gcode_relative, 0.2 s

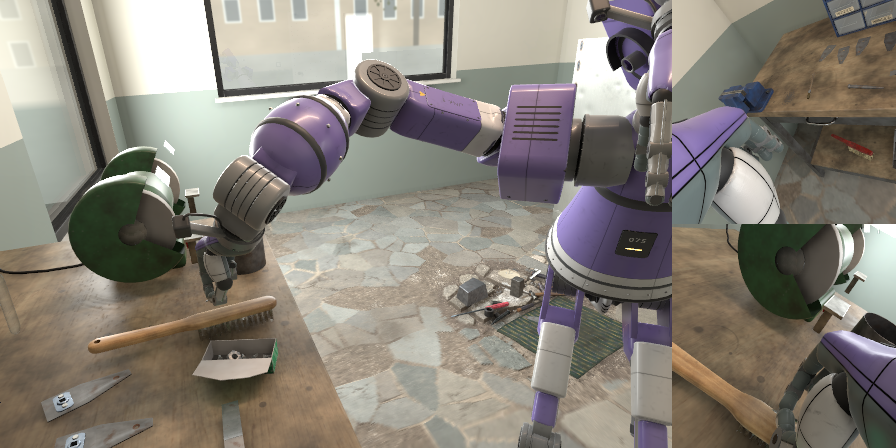R 515 -588 957, 14 -10 -99, -54 -84 1, 0, tips 18 39 106, 19 51 108, 7 44 67, -10 41 60. L 414 -70 1164, 0 0 -100, -100 0 0, 96, tips 15 12 123, 21 -106 124, 4 -106 125, -13 -107 122. Camera 907 -164 1291, -82 -43 -37, -45 89 -6

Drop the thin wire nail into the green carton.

T1 G91 G1 X14.5 Y36.2 Z1.8 A1.9 B3.3 C6.7 S0.3
